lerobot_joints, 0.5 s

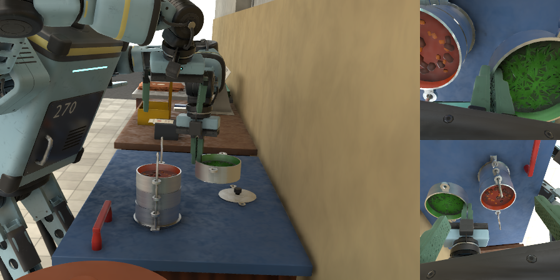R joints -30 141 65 96 137 -80 -71, 468 -155 361, -17 32 -93, -87 -49 0, 110. L joints 122 16 -101 96 96 -80 -3, 474 21 187, 1 0 -100, 99 13 1, 3. Torso joints 431. Base. Camera 826 -1054 540, -27 93 -25, 95 30 6
{"right_j1.pos": -30.0, "right_j2.pos": 141.0, "right_j3.pos": 65.1, "right_j4.pos": 96.0, "right_j5.pos": 137.1, "right_j6.pos": -79.7, "right_j7.pos": -71.5, "right_grip.pos": 100, "left_j1.pos": 121.7, "left_j2.pos": 15.5, "left_j3.pos": -101.4, "left_j4.pos": 95.6, "left_j5.pos": 96.0, "left_j6.pos": -79.8, "left_j7.pos": -3.4, "left_grip.pos": 3, "t1.pos": 431.4, "forward.pos": 0.0, "left.pos": 0.0, "turn_left.pos": 0.0}

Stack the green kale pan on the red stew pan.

{"right_j1.pos": -30.1, "right_j2.pos": 141.0, "right_j3.pos": 65.1, "right_j4.pos": 96.1, "right_j5.pos": 137.0, "right_j6.pos": -79.6, "right_j7.pos": -71.5, "right_grip.pos": 100, "left_j1.pos": 128.9, "left_j2.pos": 13.7, "left_j3.pos": -96.5, "left_j4.pos": 112.9, "left_j5.pos": 102.2, "left_j6.pos": -81.9, "left_j7.pos": 23.3, "left_grip.pos": 0, "t1.pos": 432.3, "forward.pos": -0.1, "left.pos": -0.2, "turn_left.pos": 0.0}
